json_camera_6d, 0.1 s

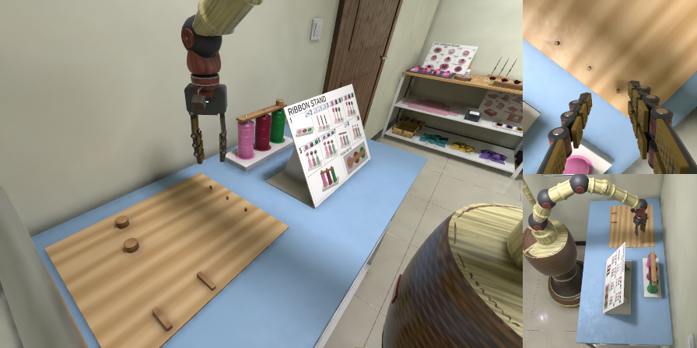R -135 -55 671, -4 83 55, -100 -2 -5, 45. Base. Camera 1262, 5 -83 -55
{"arm": {"position": [-0.135, -0.055, 0.671], "rotation": [0.029, 0.556, -0.831, -0.999, -0.019, -0.048], "gripper": 0.045}, "base": [0.000, 0.000, 0.000]}

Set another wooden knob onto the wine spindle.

{"arm": {"position": [-0.178, -0.024, 0.649], "rotation": [0.393, 0.526, -0.754, -0.918, 0.178, -0.354], "gripper": 0.045}, "base": [0.000, 0.000, 0.000]}
